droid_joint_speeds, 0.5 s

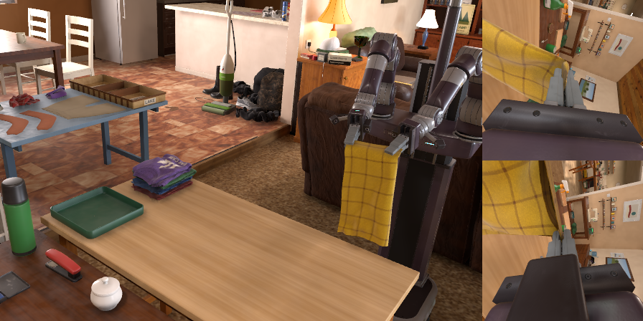R joints -12 18 34 82 -1 -24 -84, 671 -57 1192, 91 20 -35, 36 -1 93, 6. L joints -11 10 48 73 -2 -22 -85, 668 74 1196, 92 -18 -34, 35 0 94, 7. Torso joints 794. Base. Camera 1971 453 1711, -75 -53 -40, -60 80 5

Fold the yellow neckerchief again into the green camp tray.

[0.00, 0.00, 0.00, 0.00, 0.00, 0.00, 0.00, 0.99, 0.00, 0.00, 0.00, 0.00, 0.00, 0.00, 0.00, 0.93, 0.000, 0.000, 0.000, 0.000]
